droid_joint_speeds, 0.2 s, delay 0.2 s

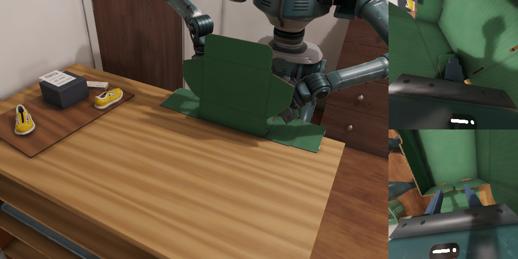R joints 97 37 -110 99 98 -64 147, 466 -123 85, 1 18 -98, 100 4 2, 51. L joints 63 46 -86 96 -88 27 -117, 519 72 48, 34 -71 -61, -27 54 -79, 0. Torso joints 394. Base. Camera 1384 319 653, -71 -38 -59, -48 88 1

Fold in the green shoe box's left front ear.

[0.01, 0.00, 0.01, 0.00, 0.01, -0.01, 0.00, 0.54, -0.02, 0.63, 0.19, 0.30, 0.82, 0.38, -0.76, 1.00, -0.007, 0.000, 0.000, 0.00]
